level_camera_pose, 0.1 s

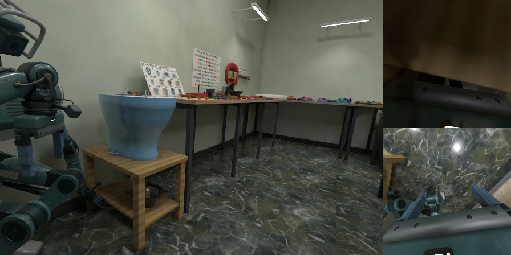R -357 189 458, -1 100 0, 12 0 -99, 110. L -572 795 1214, 34 78 52, 83 1 -56, 10. Base. Camera 846, 1 18 98, 100 -5 0
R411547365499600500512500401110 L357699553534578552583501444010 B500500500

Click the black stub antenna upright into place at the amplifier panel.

R411547364499600500512500401110 L357699553534579551583501444000
